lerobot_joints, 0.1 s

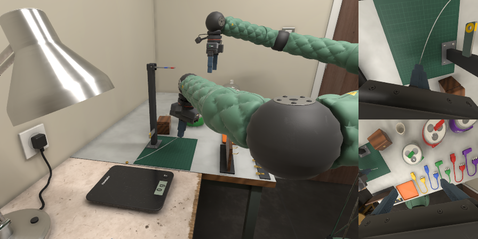R joints 104 44 -90 97 -79 98 -126, 806 -211 1058, 0 0 -100, 0 -100 0, 110. L joints 85 33 -89 93 77 -83 137, 865 85 823, 17 0 -99, 96 -24 16, 0. Torso joints 546. Camera 615 799 1171, 32 -88 -35, -94 -34 0
{"right_j1.pos": 104.2, "right_j2.pos": 43.6, "right_j3.pos": -90.3, "right_j4.pos": 97.0, "right_j5.pos": -79.1, "right_j6.pos": 97.9, "right_j7.pos": -125.8, "right_grip.pos": 100, "left_j1.pos": 85.0, "left_j2.pos": 32.7, "left_j3.pos": -89.2, "left_j4.pos": 93.4, "left_j5.pos": 76.8, "left_j6.pos": -83.3, "left_j7.pos": 137.5, "left_grip.pos": 0, "t1.pos": 545.7}

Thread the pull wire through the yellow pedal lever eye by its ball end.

{"right_j1.pos": 104.2, "right_j2.pos": 43.5, "right_j3.pos": -90.3, "right_j4.pos": 96.9, "right_j5.pos": -79.0, "right_j6.pos": 97.9, "right_j7.pos": -125.9, "right_grip.pos": 100, "left_j1.pos": 86.4, "left_j2.pos": 36.0, "left_j3.pos": -90.0, "left_j4.pos": 95.4, "left_j5.pos": 74.3, "left_j6.pos": -79.6, "left_j7.pos": 129.1, "left_grip.pos": 0, "t1.pos": 544.6}
